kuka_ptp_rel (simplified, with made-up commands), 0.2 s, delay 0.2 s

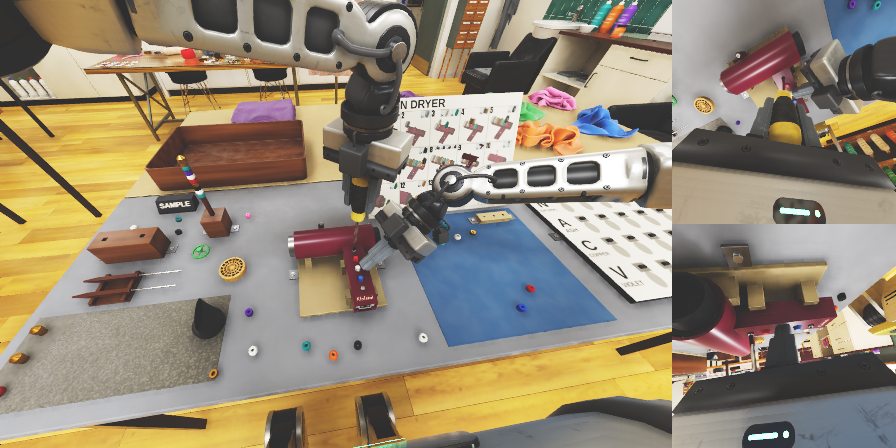R joints 93 56 -117 112 -50 44 103, 356 -106 74, -17 68 -71, -97 -25 -1, 0. L joints 117 -4 -107 81 -59 78 37, 395 -89 206, 0 0 -100, -64 -77 -1, 29. Torso joints 384. Base. Head -8 47. Camera 118 -11 455, 68 -9 -73, -13 -99 0

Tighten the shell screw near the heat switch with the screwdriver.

R: PTP_REL {A1 0.25, A2 0.08, A3 0.06, A4 0.10, A5 0.08, A6 0.20, A7 0.16}
L: PTP_REL {A1 -1.22, A2 0.47, A3 1.79, A4 0.05, A5 -1.89, A6 1.41, A7 -16.38}
L: GRIP(19.5)
SET_torso({t1 -2.0})
